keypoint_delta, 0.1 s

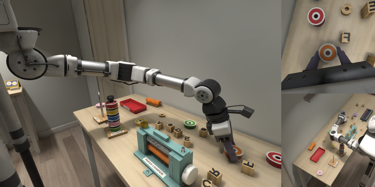R 282 366 419, 36 91 -18, -44 -1 -90, 54. Base. Camera 389, -2 32 95, 100 8 0

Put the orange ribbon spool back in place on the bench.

R486490497498500495502500504 B500500500
